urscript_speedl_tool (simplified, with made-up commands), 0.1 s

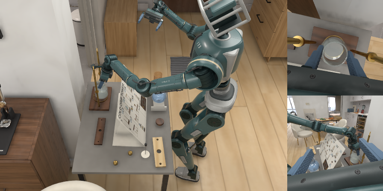R 46 1026 1526, -37 7 -93, -91 -22 35, 110. L -249 1294 1278, -38 93 -1, 1 1 100, 56. Base. Camera 1450, 1 74 67, 100 -2 0

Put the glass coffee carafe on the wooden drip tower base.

right: speedl(in_tool([0.000, 0.000, 0.000, 0.00, 0.00, 0.00]), a=5)
right: rq_move(0)
left: speedl(in_tool([0.008, -0.002, 0.029, -0.03, 0.02, 0.03]), a=5)
left: rq_move(149)
set_base([0.000, 0.000, 0.00])
